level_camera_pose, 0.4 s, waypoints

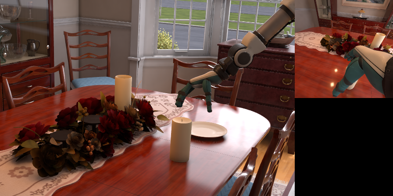R 179 411 1344, -23 88 -41, -87 0 49, 96, tips 15 -12 123, 21 106 124, 4 106 125, -13 107 122. Camera 1406, 1 28 96, 100 -5 0
R545603586477588459413500549096t500500500i500500500m500500500r500500500

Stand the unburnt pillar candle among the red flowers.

R546611613472582450413500549096
